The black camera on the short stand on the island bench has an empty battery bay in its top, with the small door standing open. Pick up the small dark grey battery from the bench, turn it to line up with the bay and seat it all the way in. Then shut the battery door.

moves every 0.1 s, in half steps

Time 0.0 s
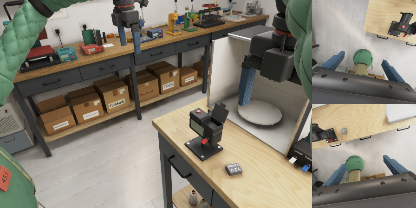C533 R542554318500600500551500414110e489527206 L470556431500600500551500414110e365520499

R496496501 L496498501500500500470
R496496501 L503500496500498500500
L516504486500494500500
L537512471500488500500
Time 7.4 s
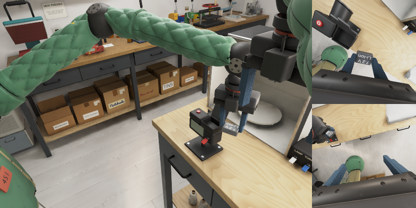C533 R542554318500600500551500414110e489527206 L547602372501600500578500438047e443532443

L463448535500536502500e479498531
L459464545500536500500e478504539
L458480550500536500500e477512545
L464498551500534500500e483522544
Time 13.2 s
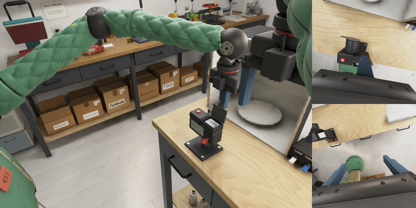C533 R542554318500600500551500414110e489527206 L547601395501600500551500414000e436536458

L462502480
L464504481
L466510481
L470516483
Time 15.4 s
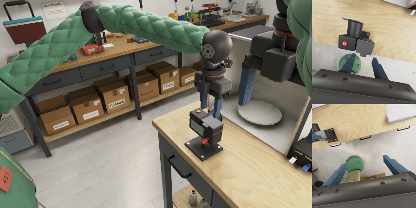C533 R542554318500600500551500414110e489527206 L534597387501600500551500414057e430530461

L460418480500500500540e490468488
L463432478500500500532e492476489
L472454484e499488492
L479472489e505496491
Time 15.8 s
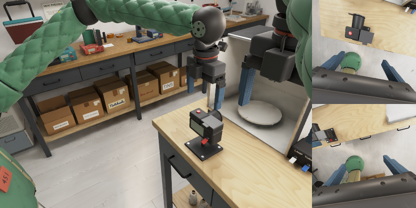C533 R542554318500600500551500414110e489527206 L527583383501600500551500414110e426523461

L488486496
hold
hold
hold
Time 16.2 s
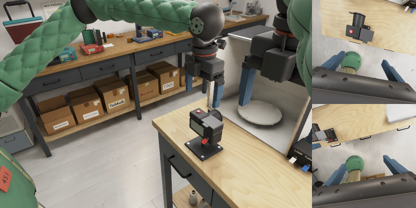C533 R542554318500600500551500414110e489527206 L526582382501600500551500414110e425522461

hold
hold
hold
hold
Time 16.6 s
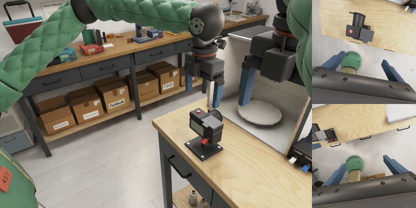C533 R542554318500600500551500414110e489527206 L526582382501600500551500414110e425522461

hold
hold
hold
hold
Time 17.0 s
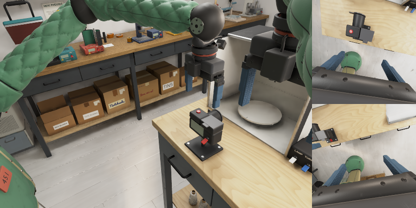C533 R542554318500600500551500414110e489527206 L526582382501600500551500414110e425522461

done
